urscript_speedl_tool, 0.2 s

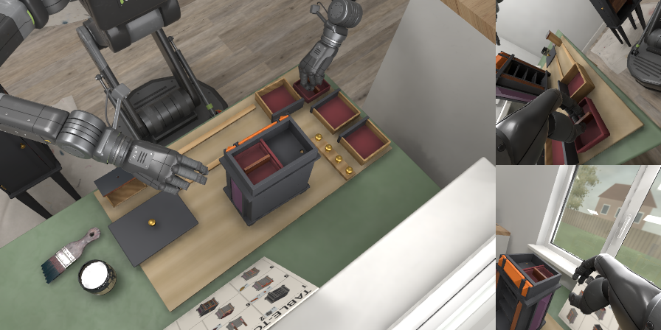R -98 798 360, 61 79 1, 71 -53 -47, 24, tips 15 27 124, 24 67 125, 6 67 125, -10 40 66, -22 39 60. L 200 1070 774, 14 97 -20, 81 0 59, 2, tips 15 -38 124, 24 -54 126, 6 -55 125, -10 -41 57, -21 -40 52. Base. Camera 1887, 1 90 43, 100 -1 0

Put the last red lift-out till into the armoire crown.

speedl(in_tool([0.000, 0.000, 0.000, 0.00, 0.00, 0.00]), a=5) # right
rq_move(190) # right
set_thumb([0.000, 0.000, 0.000]) # right
set_index([0.000, 0.000, 0.000]) # right
set_middle([0.000, 0.000, 0.000]) # right
set_ring([0.000, 0.000, 0.000]) # right
set_little([0.000, 0.000, 0.000]) # right
speedl(in_tool([-0.012, 0.001, -0.051, 0.00, 0.00, 0.00]), a=5) # left
rq_move(255) # left
set_thumb([0.000, 0.000, 0.000]) # left
set_index([0.000, 0.000, 0.000]) # left
set_middle([0.000, 0.000, 0.000]) # left
set_ring([0.000, 0.000, 0.000]) # left
set_little([0.000, 0.000, 0.000]) # left
set_base([0.000, 0.000, 0.00])
